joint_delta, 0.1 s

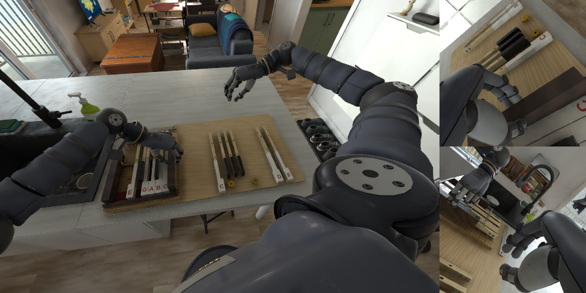R joints 64 76 -63 81 144 -69 -78, 520 -372 1130, 15 40 -90, 33 84 43, 15, tips 15 32 124, 24 61 126, 6 62 125, -10 40 66, -22 39 60. L joints 70 14 -78 76 104 -71 -58, 481 -73 1002, -6 -3 -100, 40 92 -5, 20, tips 16 -30 124, 24 -65 126, 6 -65 125, -10 -43 56, -22 -42 51. Torso joints 794. Base. Camera 113 -42 1498, 51 -34 -79, -55 -83 0

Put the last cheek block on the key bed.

R500500500501500500500501t500500500i500500500m500500500r500500499l500500500 L494503499504494507496485t502479493i498511497m499509497r500500500l501501501 B500500500
